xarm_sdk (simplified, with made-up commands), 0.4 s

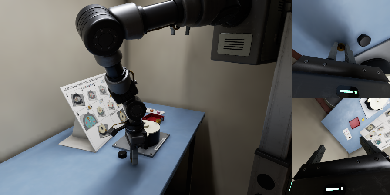R 456 -21 488, 0 0 -100, 0 100 0, 110. L 233 460 21, 1 0 -100, 92 -40 1, 23. Base. Camera -319 885 479, 72 -63 -29, -65 -76 2
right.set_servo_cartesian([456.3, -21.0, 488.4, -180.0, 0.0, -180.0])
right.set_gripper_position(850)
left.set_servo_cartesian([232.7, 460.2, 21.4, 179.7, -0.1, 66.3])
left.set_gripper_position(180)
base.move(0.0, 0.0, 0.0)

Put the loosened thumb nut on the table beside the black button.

right.set_servo_cartesian([456.4, -21.6, 488.3, -180.0, 0.0, -179.9])
left.set_servo_cartesian([233.1, 459.9, 14.8, 179.6, -0.2, 66.1])
left.set_gripper_position(272)
base.move(-0.1, 0.0, 0.0)
